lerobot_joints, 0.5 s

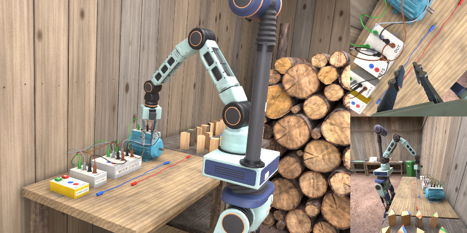R joints 13 32 3 104 -8 37 35, 536 -107 178, 10 -7 -99, -63 -77 0, 31. Torso joints 427. Base. Camera -438 1335 646, 49 -85 -19, -86 -51 6
{"j1.pos": 12.5, "j2.pos": 32.4, "j3.pos": 2.9, "j4.pos": 104.4, "j5.pos": -7.9, "j6.pos": 37.2, "j7.pos": 35.2, "grip.pos": 22, "t1.pos": 426.9, "forward.pos": 0.0, "left.pos": 0.0, "turn_left.pos": 0.0}

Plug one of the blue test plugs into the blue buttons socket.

{"j1.pos": 11.1, "j2.pos": 37.1, "j3.pos": 6.3, "j4.pos": 101.0, "j5.pos": 4.8, "j6.pos": 47.8, "j7.pos": 45.3, "grip.pos": 22, "t1.pos": 426.9, "forward.pos": 0.1, "left.pos": 0.1, "turn_left.pos": 0.0}
